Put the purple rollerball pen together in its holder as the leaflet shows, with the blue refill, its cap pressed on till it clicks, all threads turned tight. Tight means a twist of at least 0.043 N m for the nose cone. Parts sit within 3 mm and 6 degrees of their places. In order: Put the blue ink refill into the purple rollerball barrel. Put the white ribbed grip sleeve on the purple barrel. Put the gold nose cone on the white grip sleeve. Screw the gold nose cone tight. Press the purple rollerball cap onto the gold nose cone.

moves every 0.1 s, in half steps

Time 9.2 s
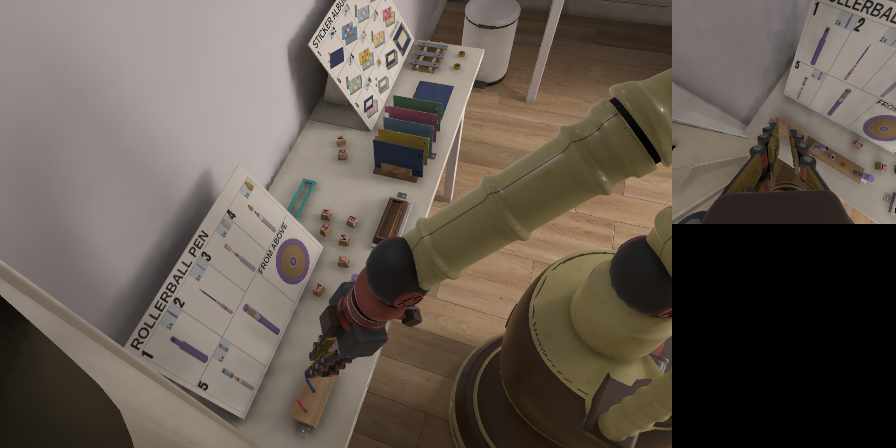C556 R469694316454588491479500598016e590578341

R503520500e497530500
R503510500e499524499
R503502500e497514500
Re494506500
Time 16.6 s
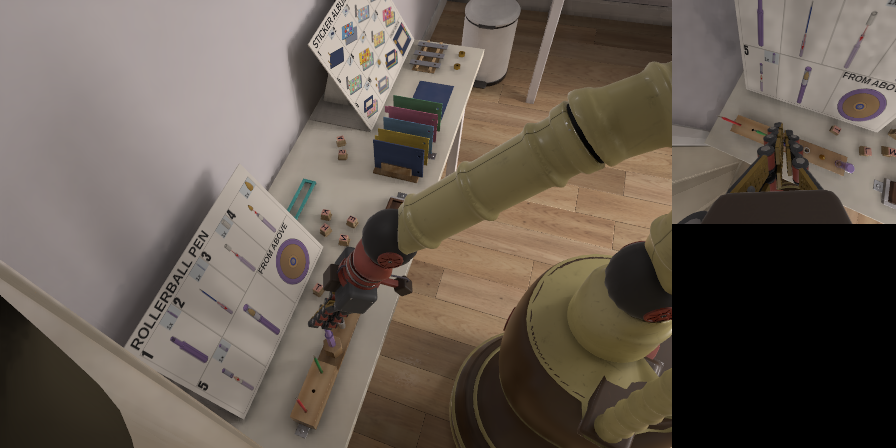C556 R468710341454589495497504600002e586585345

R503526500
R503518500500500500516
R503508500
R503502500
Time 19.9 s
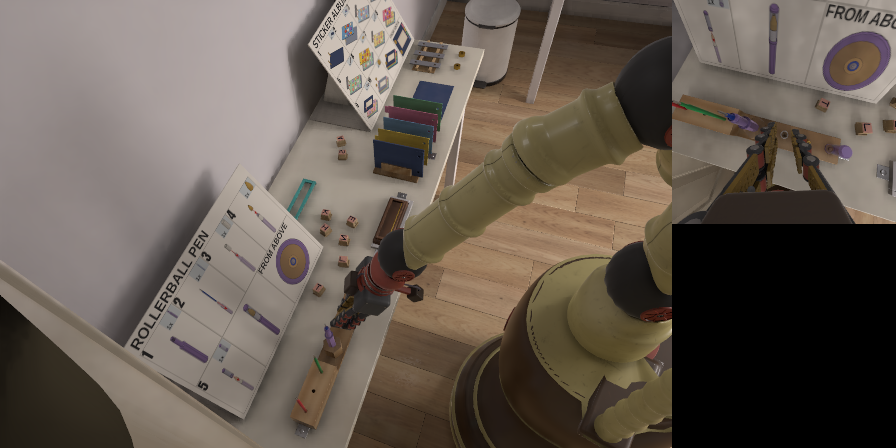C556 R475735353457590503507500600022e573591347

R493520501
R493524501
R493520501
R497512500500500500500
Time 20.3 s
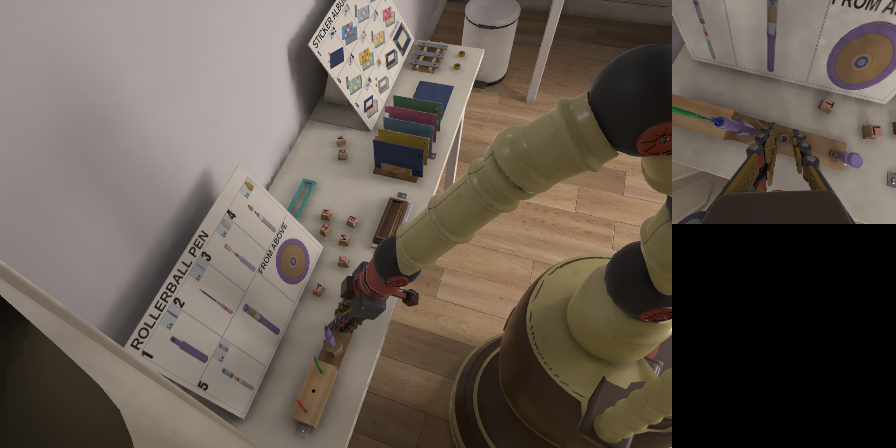C556 R473740354458591503507500600022e568593347

R499506501500500500478
R499502501
R500502500
hold
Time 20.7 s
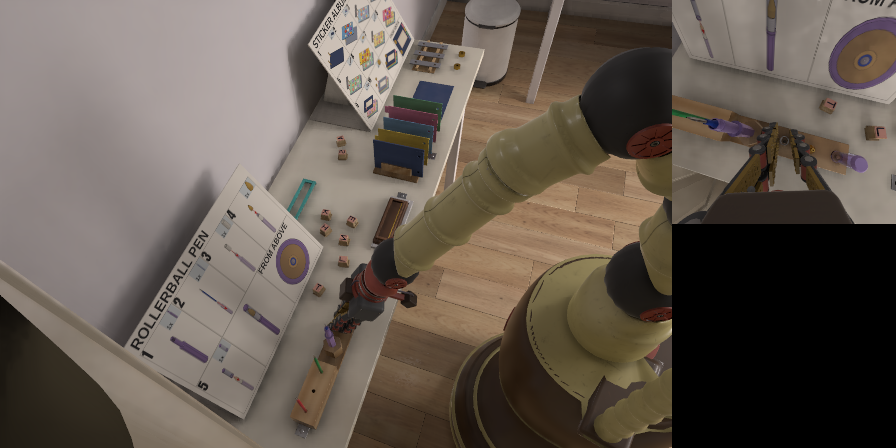C556 R473742353458591503507500600014e566594347

hold
hold
R501496501
hold
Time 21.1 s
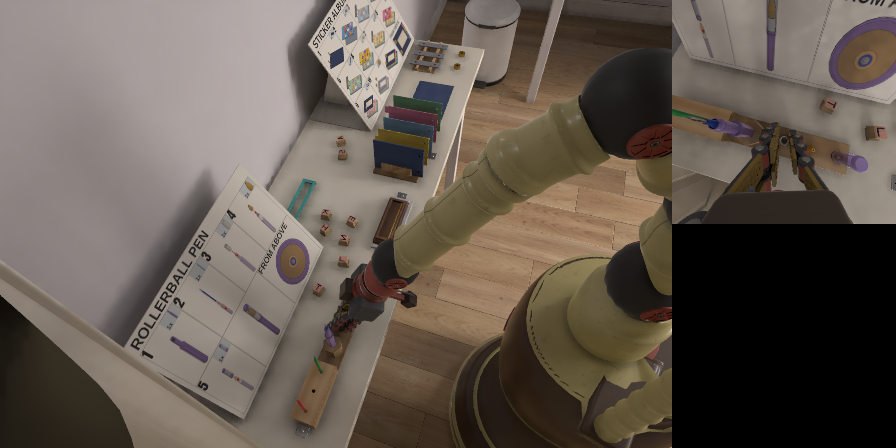C556 R473742354458591503507500600013e566594347

hold
hold
R504462502
R504428502
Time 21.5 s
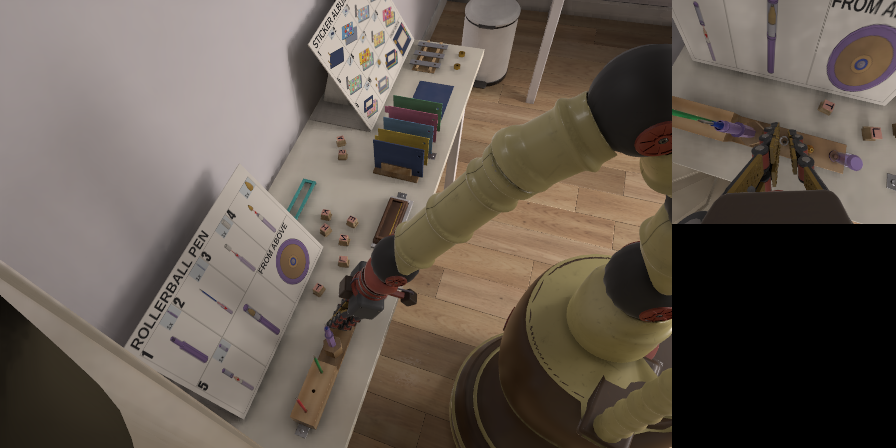C556 R473737354457590503507500600012e568593347

R504404502
R504400499
R501394499
R500396494
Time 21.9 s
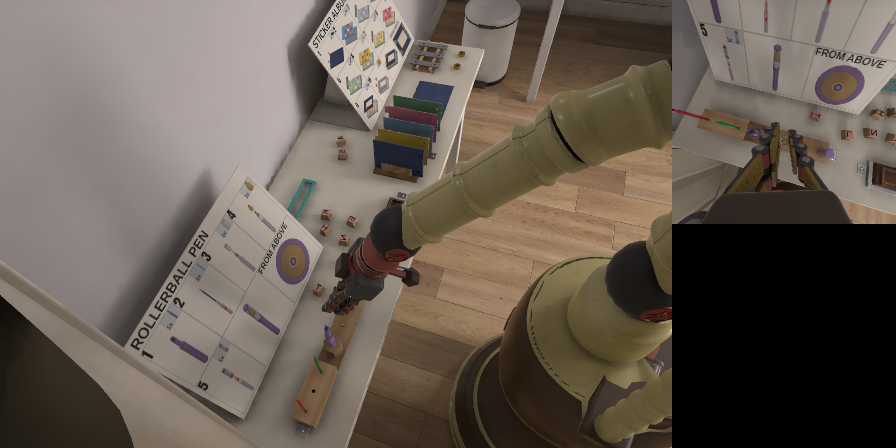C556 R473716353457590503507500600012e583587346

R495404480501496499500
R488416462501492499500
R484444449500488500500
R483474444497488500500
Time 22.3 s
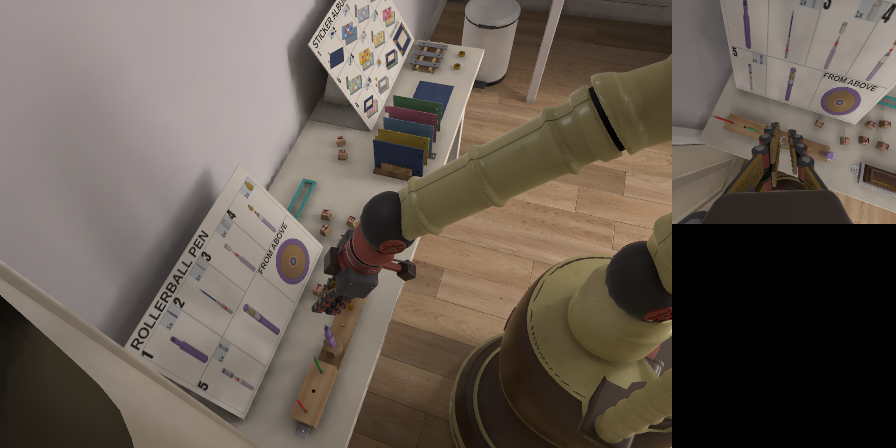C556 R470702345458591501501499600012e590584345

R487504460497492500500
R495516480500496500500
R500514494
R503502500499498501500
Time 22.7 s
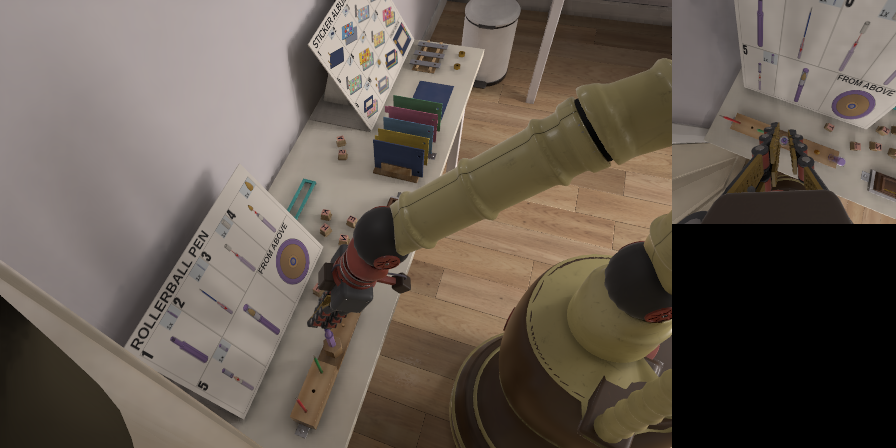C556 R468704341458591500498499600012e587585344

hold
hold
hold
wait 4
R501500501
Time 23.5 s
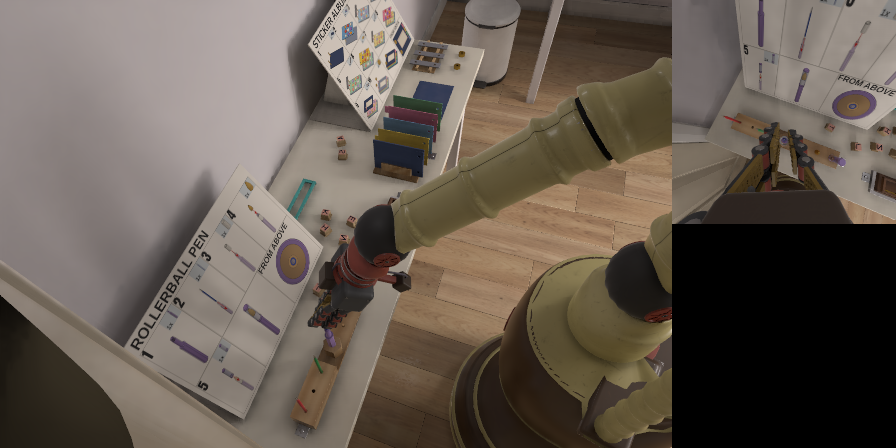C556 R468704341458591499497500600012e587585344

R500506500
R500514500
R501518501
R501520501
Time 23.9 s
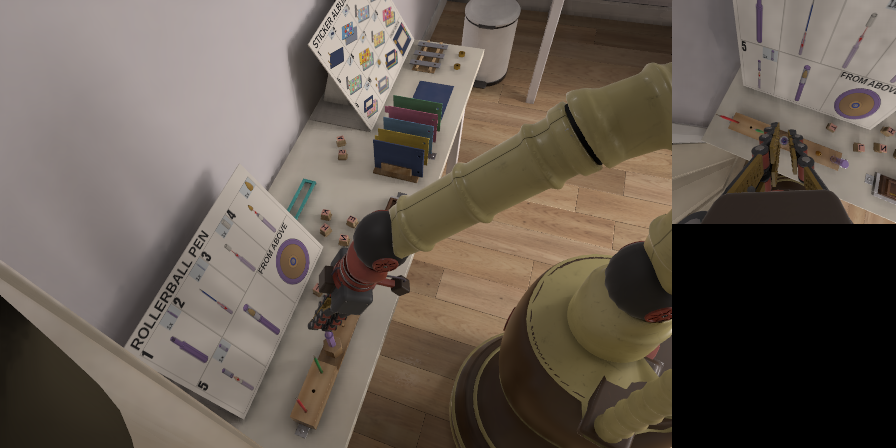C556 R468708341458591499497500600012e585585344

R503518500
R503512500
R503506500
R504504502
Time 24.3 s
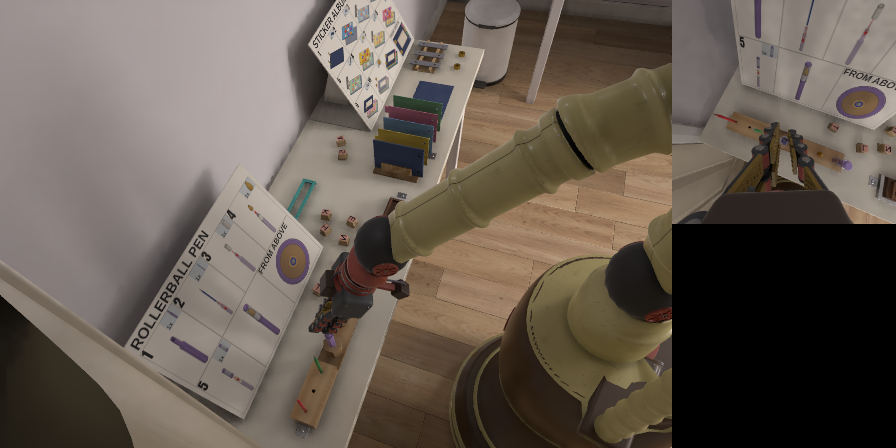C556 R468711341458591499497500600012e583586344

R504504502
R503504500
R503504500
hold
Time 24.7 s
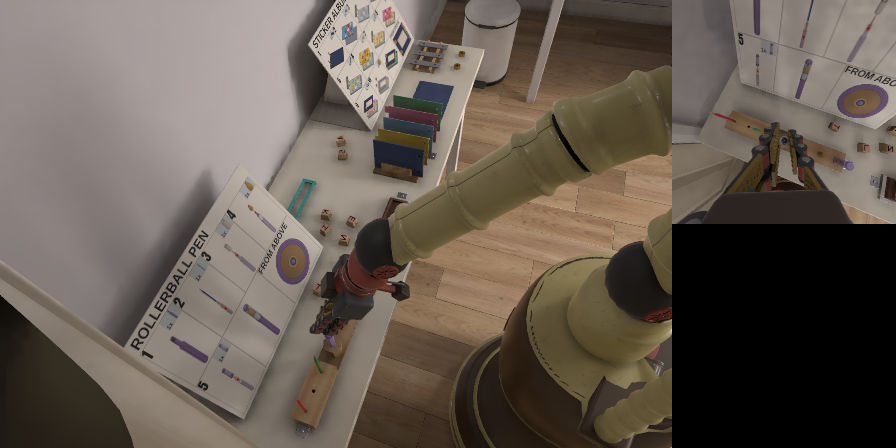C556 R468713341458591499497500600012e582586344

R503498500
hold
hold
R501506501
R501516501
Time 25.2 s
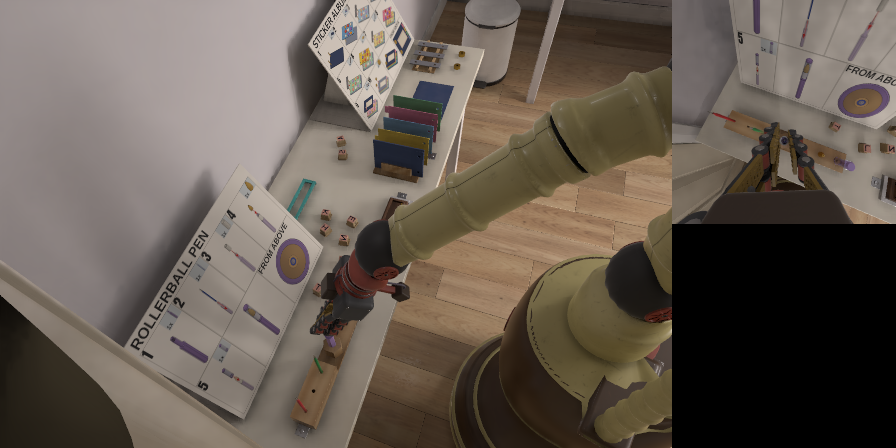C556 R468714341458591499497500600012e581586344

R503524500
R503522500
R503518500
R503512500500500500511
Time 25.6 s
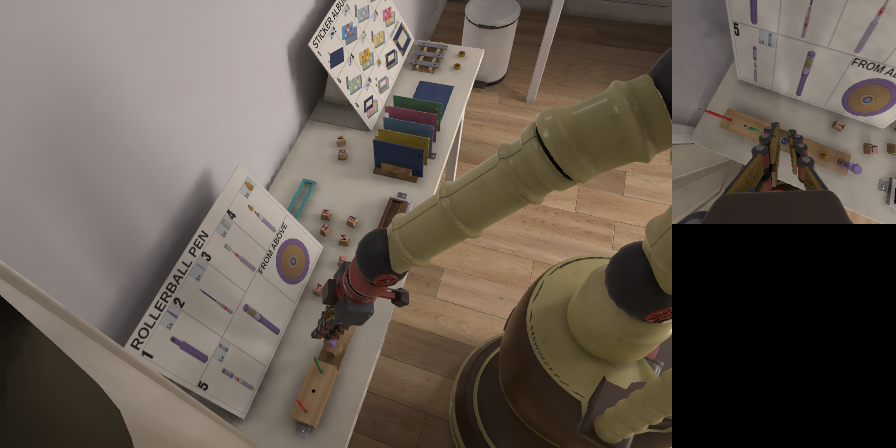C556 R468719341458591499497500600012e578588344

R503506500
R503502500
hold
hold
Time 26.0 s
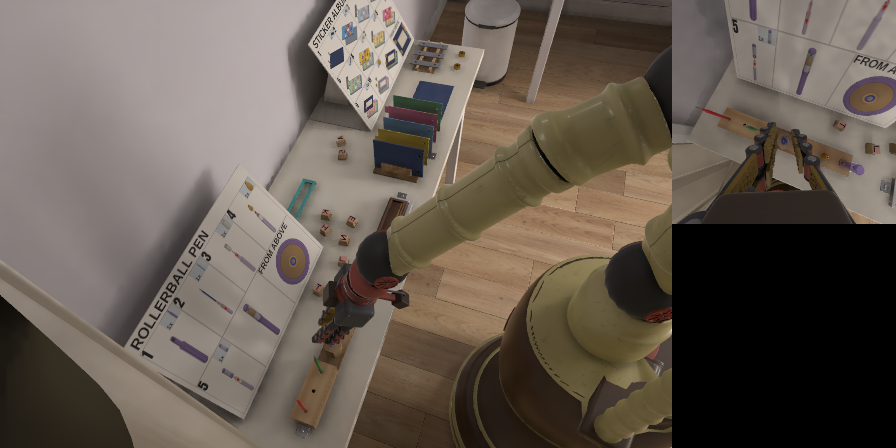C556 R468721341458591499497500600023e577588344

hold
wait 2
R501460501
R504424502
R504398502
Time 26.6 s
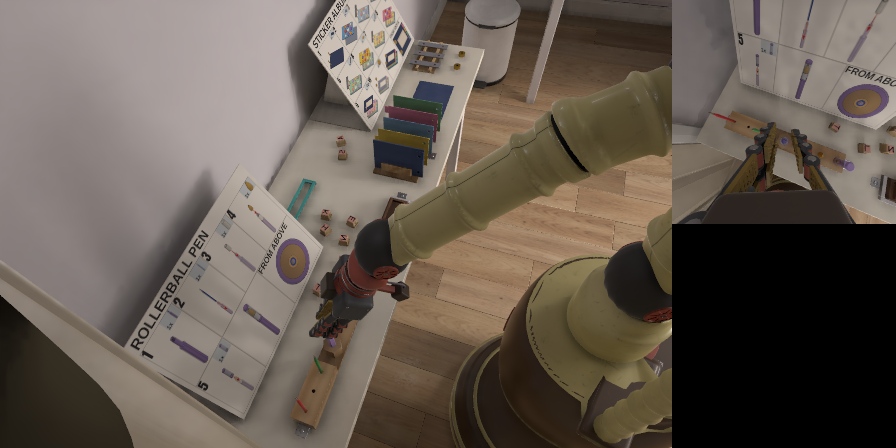C556 R468711341458591499497500600023e582586344

R507402504500502497500
R511448526502506479500
R519502549502504462500
R520546561508478456500
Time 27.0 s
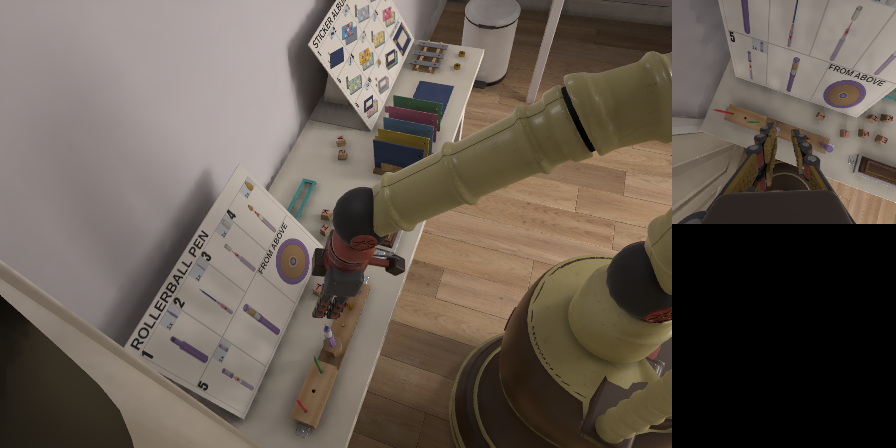C556 R471703348475597501498499600023e583585345

R521560563514446462500
R525566561513426471500
R528566559511416476500
R524570552508410482500
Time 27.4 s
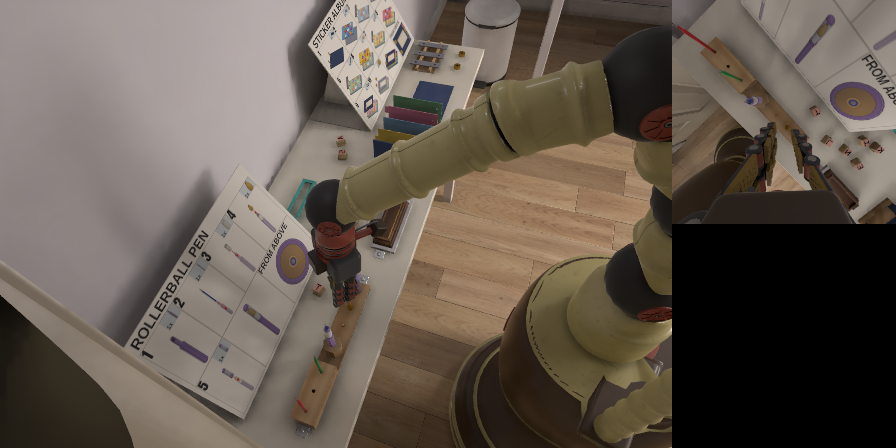C556 R476718360496600500444497583023e568589349

R516574540505412487500
R509574524503430494500
R505568509501452499500
R504552502501474501500
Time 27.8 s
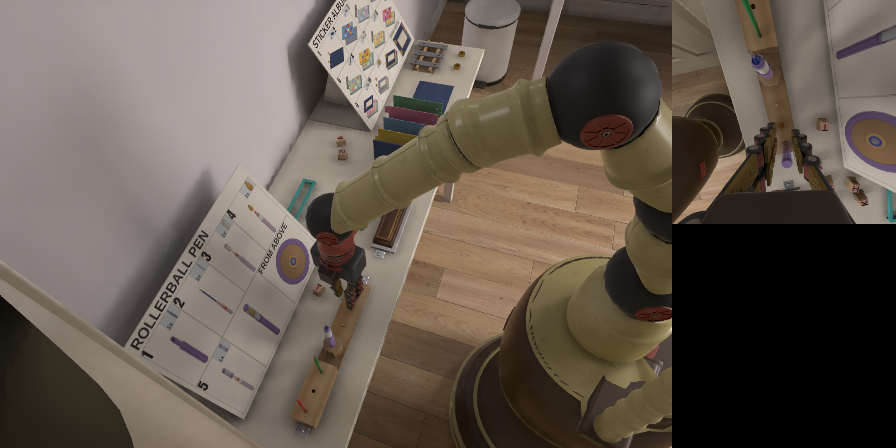C556 R477734364500600500413500549023e558595352

R503536500
R503516500
Re480498502
R503496500
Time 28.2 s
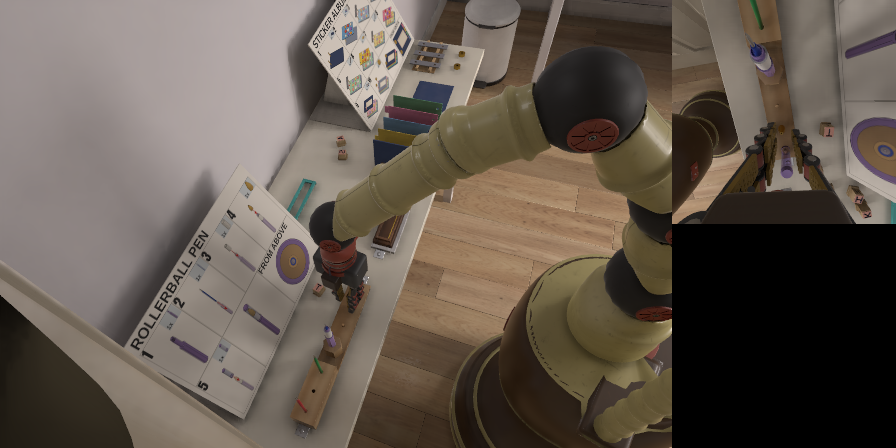C556 R477737364499600500412499548023e555596352

hold
R503500500
R504508499
R507520499
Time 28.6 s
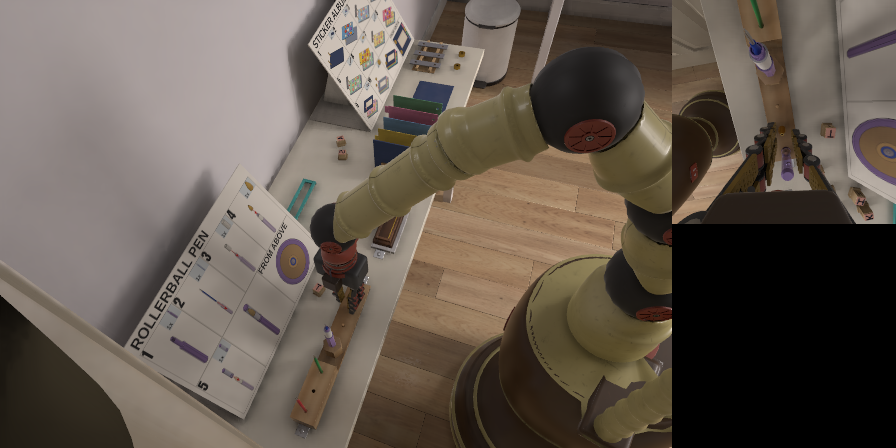C556 R477739364499600500412499548023e554596352

R506524500
R506522500
R503514500500500500500
R503508500500500500476
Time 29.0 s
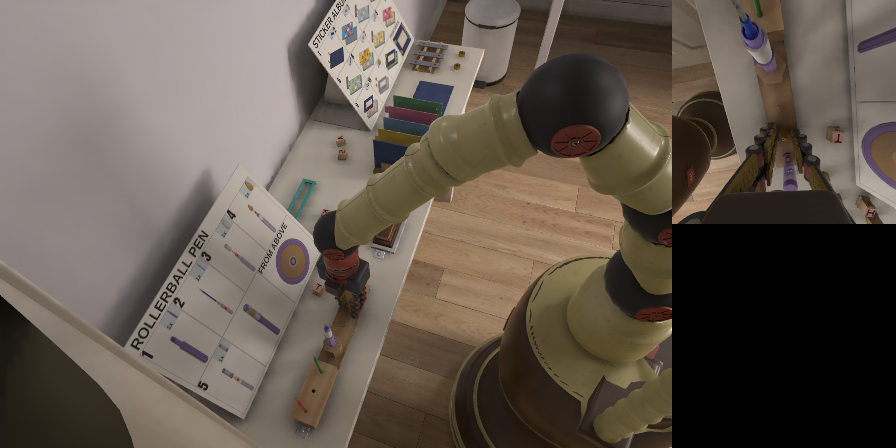C556 R478744364500600500412500548023e552598353

R501504501
R503502500
hold
hold
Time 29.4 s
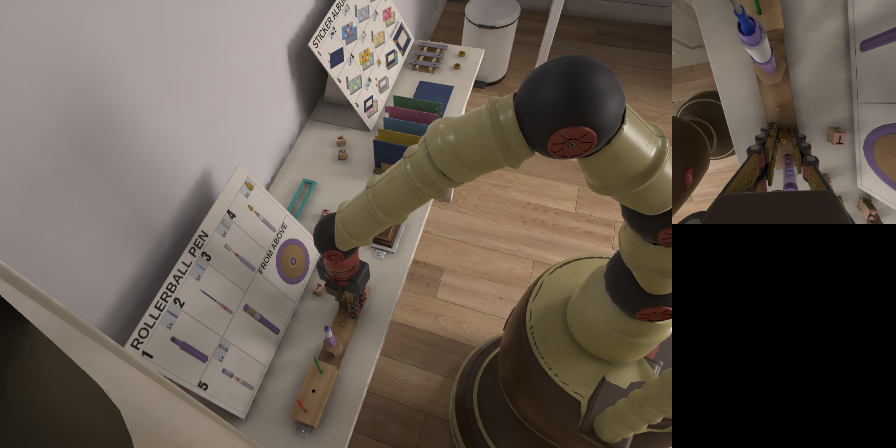C556 R478745364500600500412500548018e551599353

hold
hold
hold
hold
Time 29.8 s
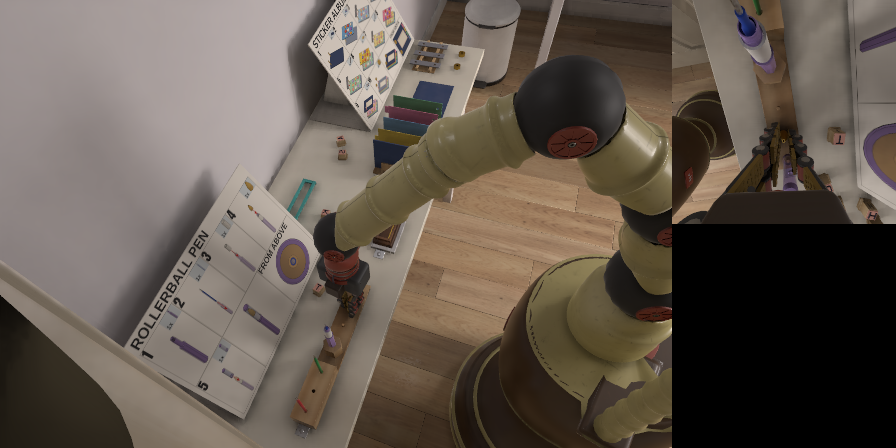C556 R478745364500600500412500548011e551599353

R503464500
R503430500
R503404500
R503400500
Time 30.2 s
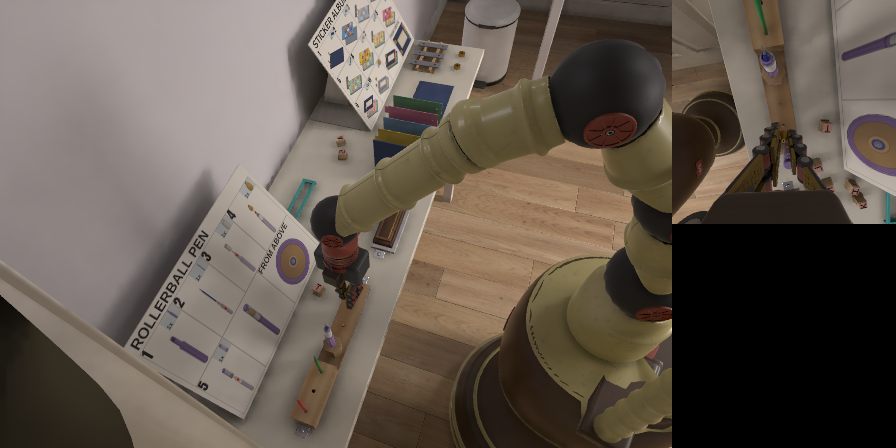C556 R478730364499600500412499548011e558594352

R501398499
R499398493500498497500
R492406474500494497500
R484418454499490499500
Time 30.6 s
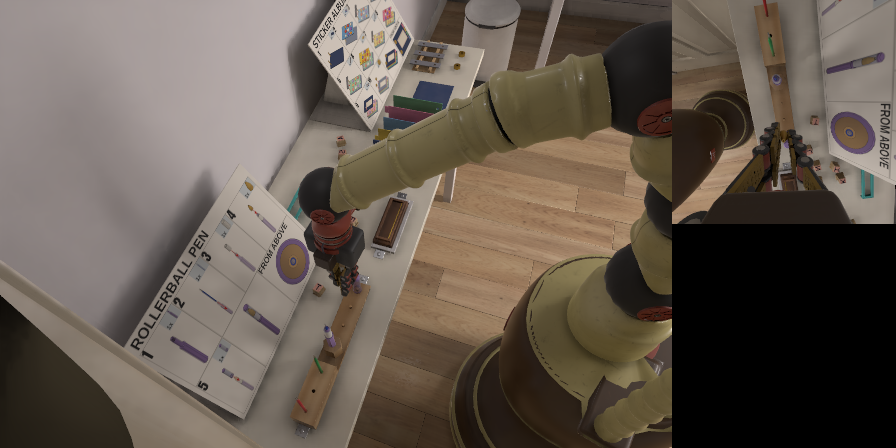C556 R476710360500600500411500545011e568589350

R475440433500486500500
R472464421500482500500
R472486424499484499500
R478498439497486500500
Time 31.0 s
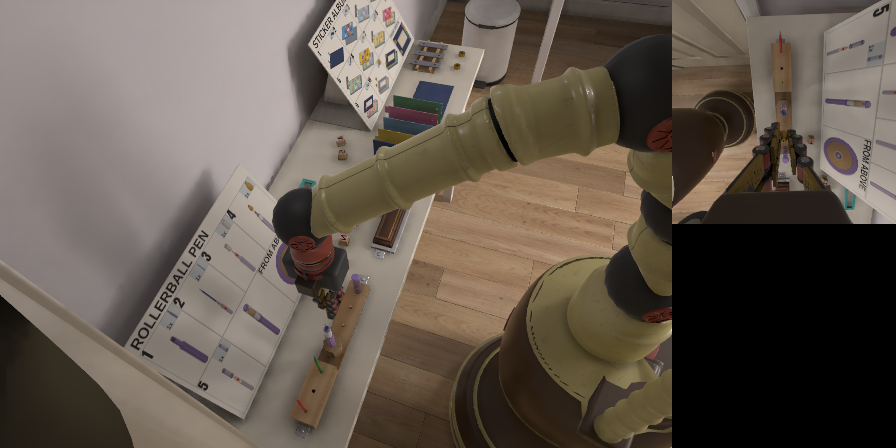C556 R470704345501600501406500535011e566588345

R487512463
R496516482499496501500
R502512493
hold
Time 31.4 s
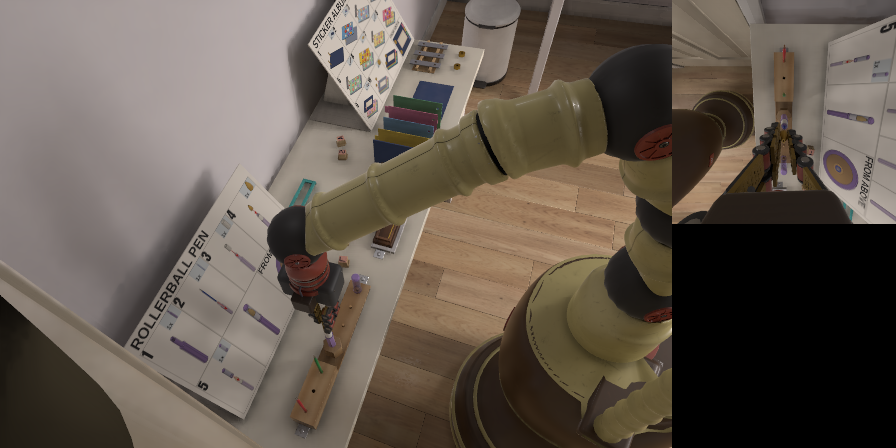C556 R469707341500600500405500532011e564590343

R503498500
hold
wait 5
R500500500
R497506500
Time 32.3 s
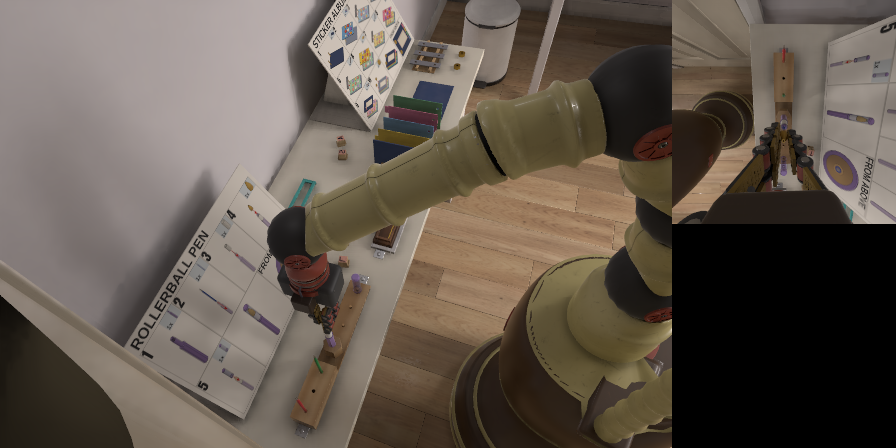C556 R468708341500600500405500532011e563590343

R500514500
R501520501
R503522500
R503520500
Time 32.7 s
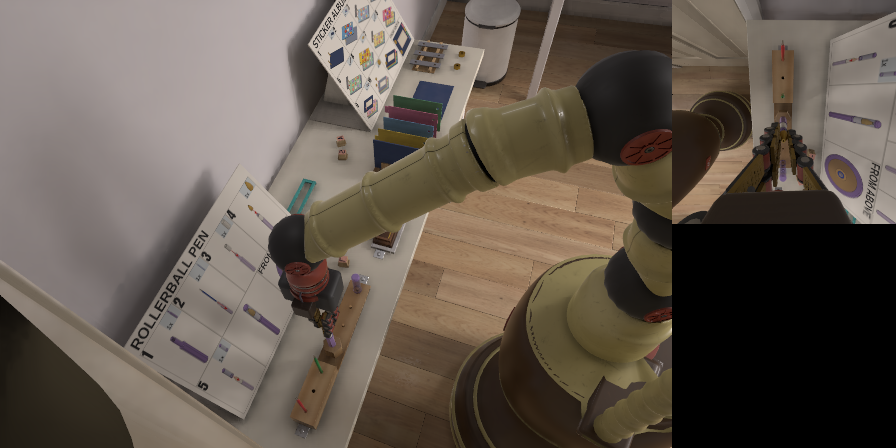C556 R468713341500600500405500532011e561591343

R503514500
R501506501
R503502500
R503504500
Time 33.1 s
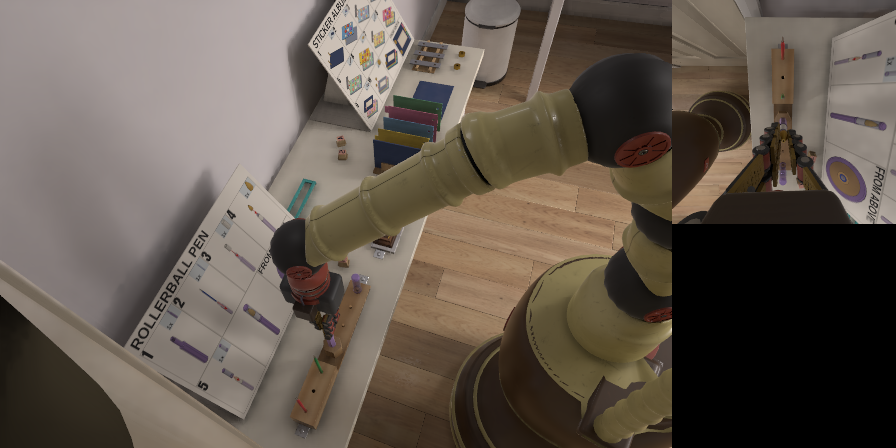C556 R468715341500600500405500532011e560592343

R503504500
R503506500
hold
hold
R501500501499544501500
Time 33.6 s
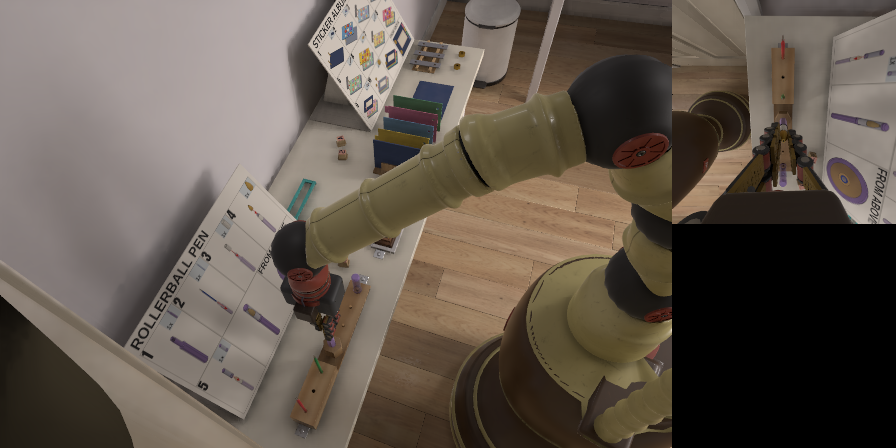C556 R468716341500600500405500532011e559592343

R503500503499590501500
R504500502499608501500
R503500500499610501500
R503500500499610501500
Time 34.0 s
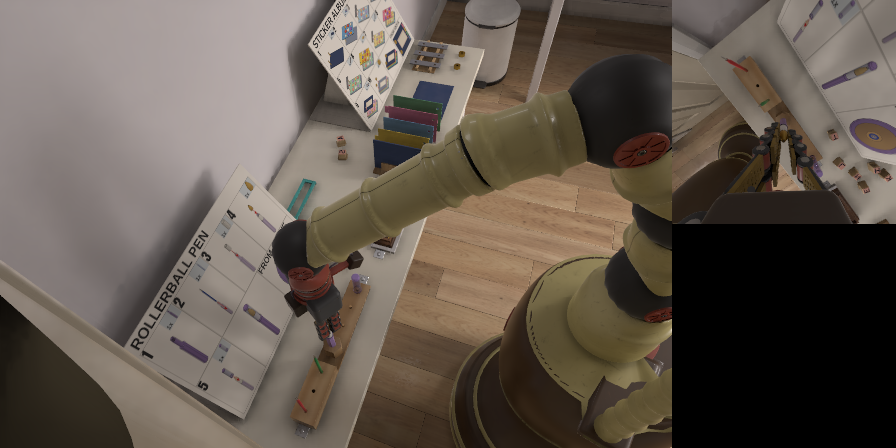C556 R468716341500600500450500586011e559592343

R504500502499612501500
R504500502499612501500
R503500500497610500500
R503500500497610500500
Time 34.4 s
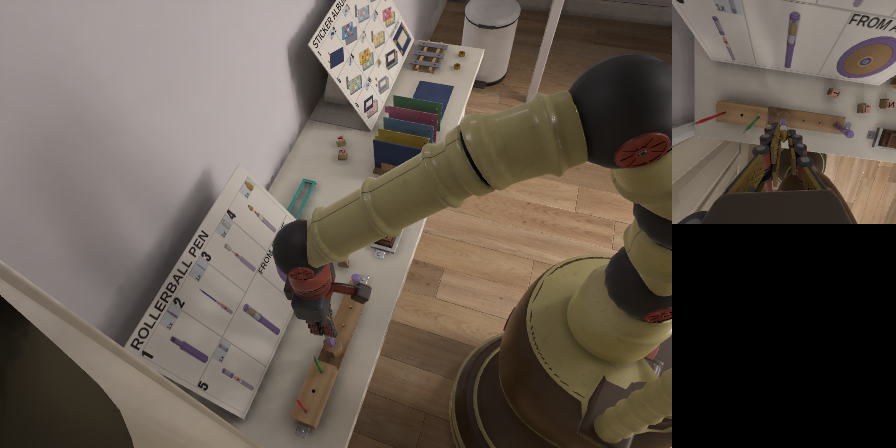C556 R468716341500600500528500596011e559592343

R503500500499612501500
R504500499499612501500
R504500499499610501500
R504500499499610501500
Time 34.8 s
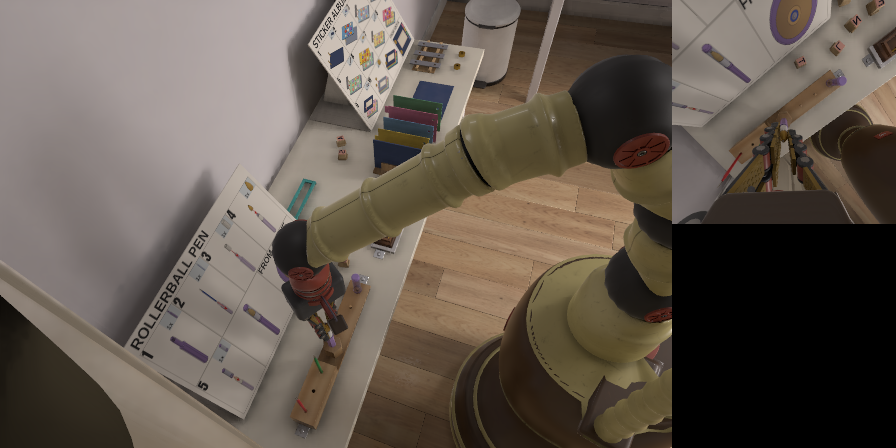C556 R468716341500600500589500546011e560592343

R504500499499610501500
R503500500499610501500
R501500499499612501500
R501500499499612501500
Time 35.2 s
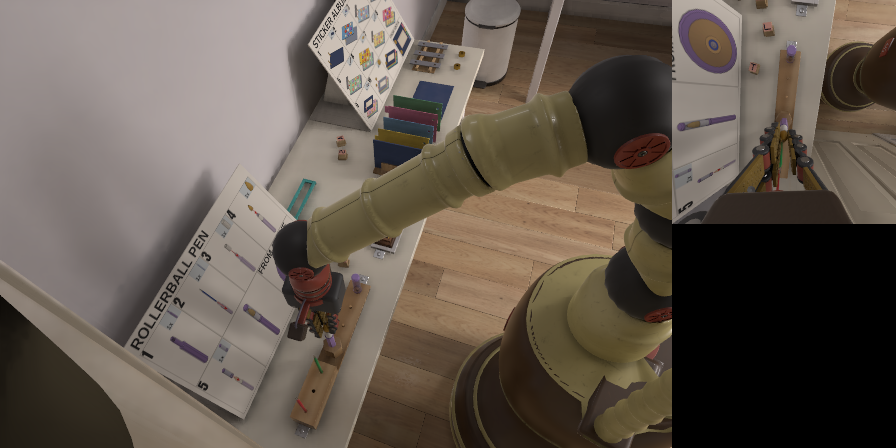C556 R468716341500600500594500467011e560592343

R501500499499610501500
R503500500499610501500
R503500500499604501510
R503500500499574501509
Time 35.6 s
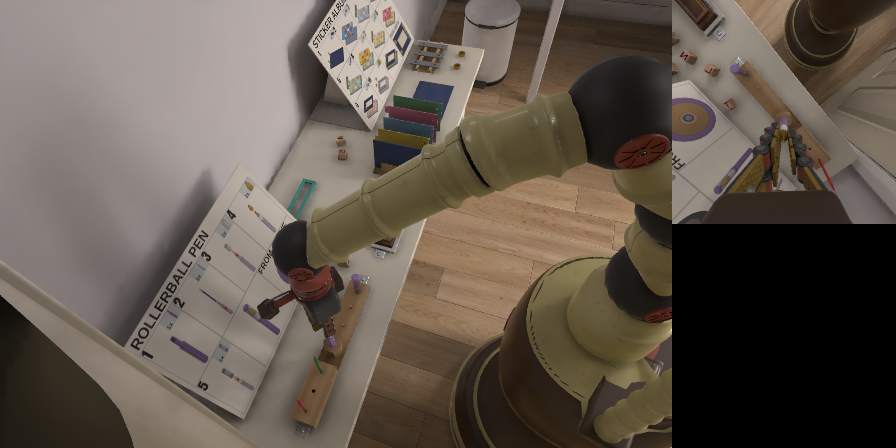C556 R468716341500600500543500410011e560592343

R503500500500540500500
R503500500500516500500
Re492494500
hold
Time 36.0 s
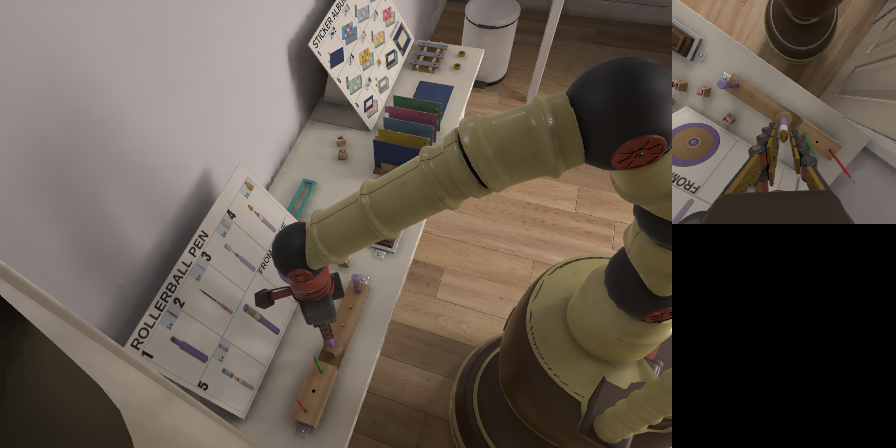C556 R468717341501600500526500403020e559592343

hold
hold
hold
hold
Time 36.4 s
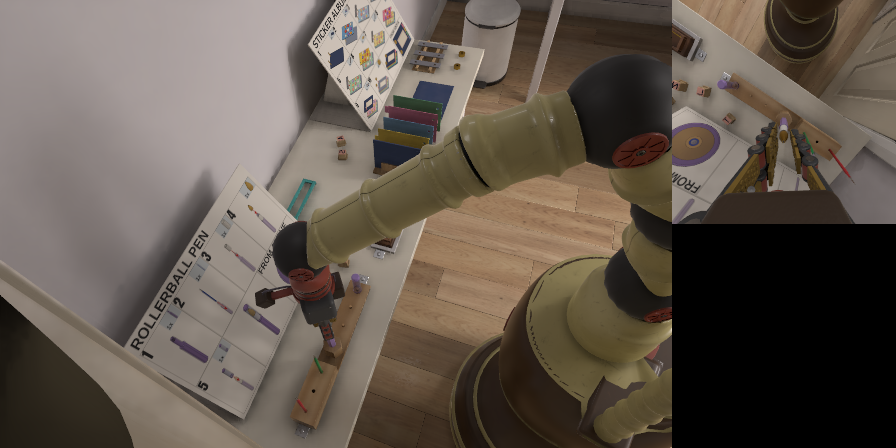C556 R468717341500600500526500403020e559592343

R503498500500454500500
R503498500501408501500
R504496502501390501500
R504494502500390500500
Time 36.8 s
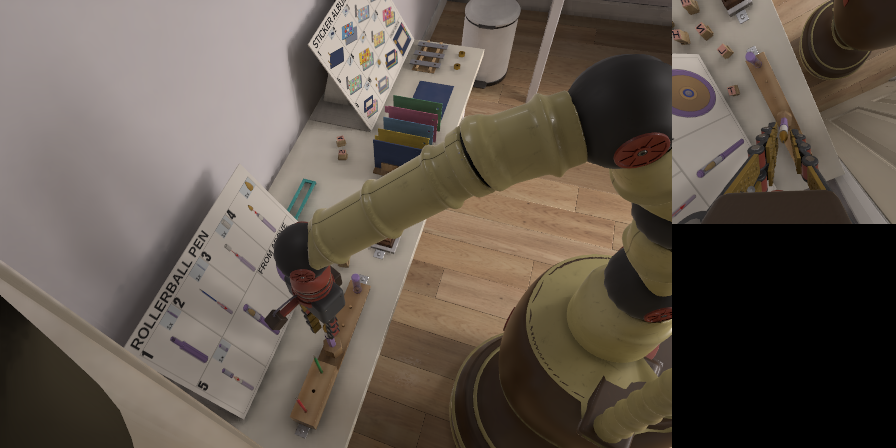C556 R469717341500600500578500438020e560592343

R504496502500390500500
R501496501500390500500
R501496501503390500500
R501496501503388500500
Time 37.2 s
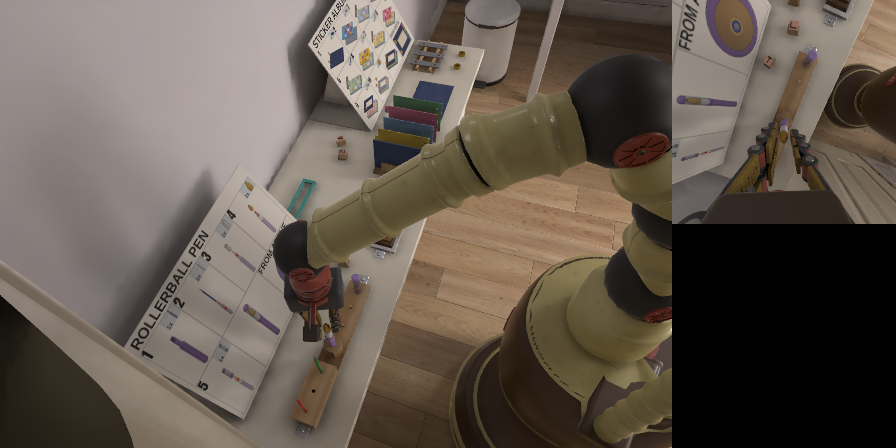C556 R468717341500600500599500514020e560592343

R503496500500388500500
R503496503500390500500
R503496503500390500500
R501496501501390501500
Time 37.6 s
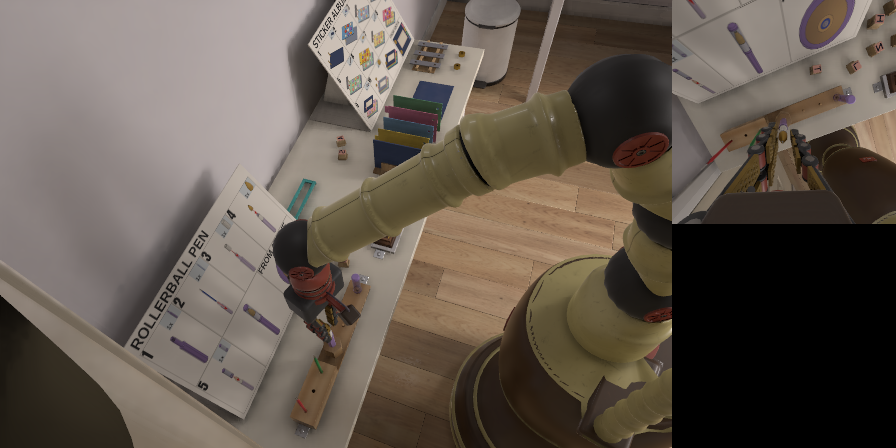C556 R468717341500600500557500582020e560592343

R500496500501390501500
R503496500503388500500
R503496500501388499500
R500496500501390499500
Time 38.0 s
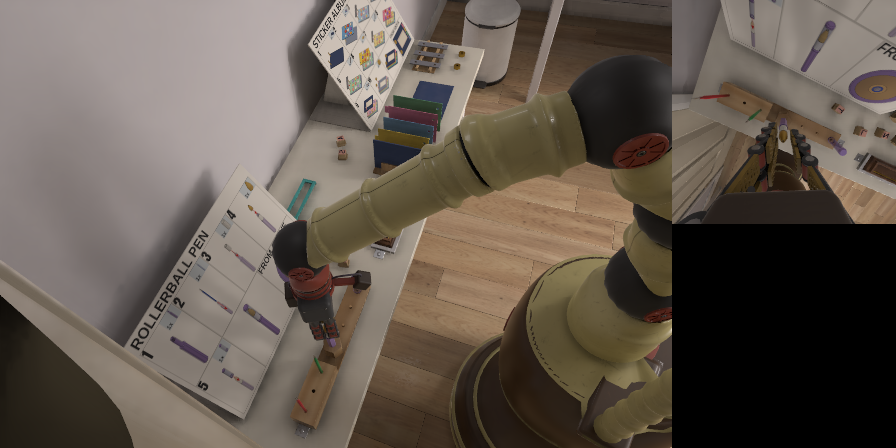C556 R468716341500600500479500598020e560592343

R500496500500390500500
R503498500500388500500
R503498500501388501500
R503496500501390501500
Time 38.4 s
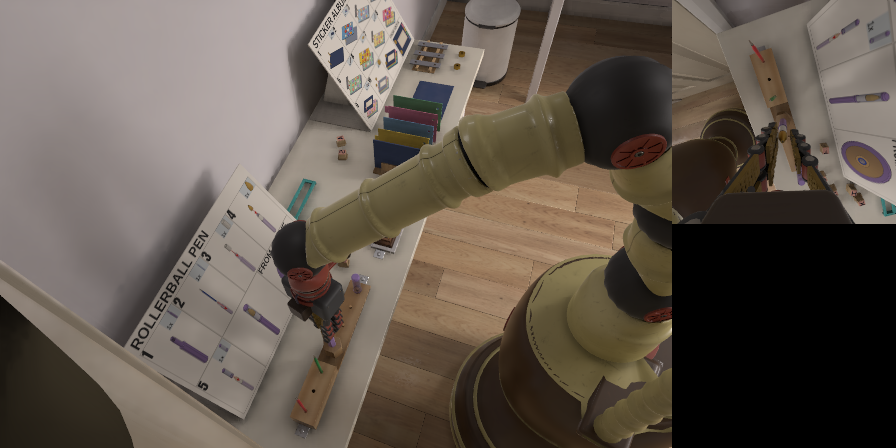C556 R468717341500600500419500559020e559592343

R504494499501390501500
R503496500501390501500
R501496499501390499500
R501496499501390499500
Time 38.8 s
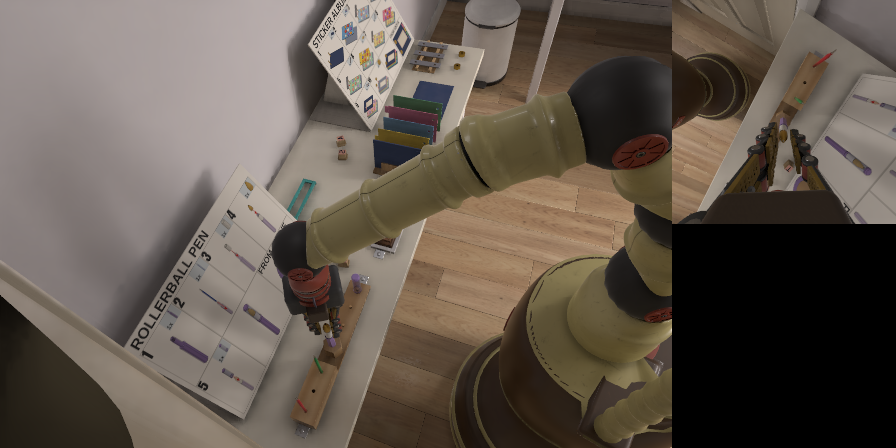C556 R468716341500600500404500472020e559593343

R503496500501388501500
R506496500501388501500
R506496500500390500500
R503496500500396500489
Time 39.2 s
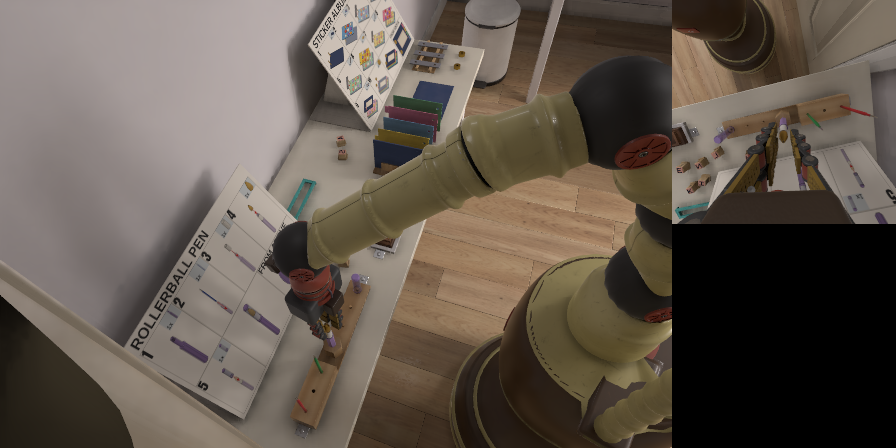C556 R468716341500600500455500411020e560592343

R501496501500428500500
R503496500500462500500
R503498500500486500500
Re490494498
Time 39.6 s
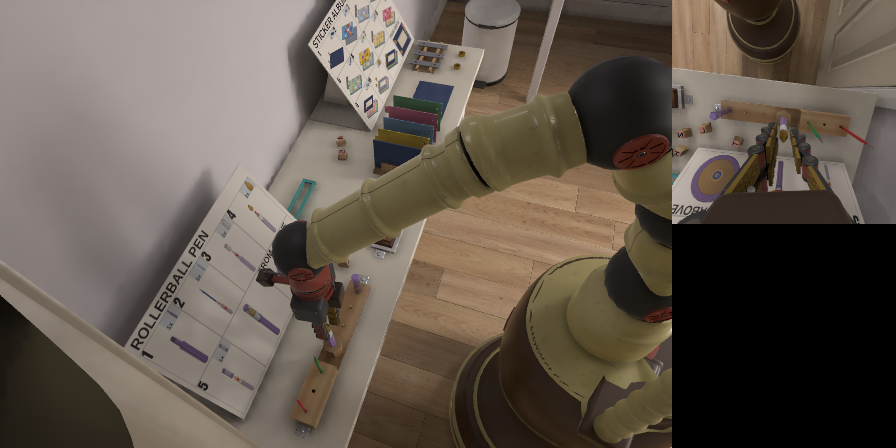C556 R468716341500600500480500402020e560593343

R503496500
hold
hold
hold
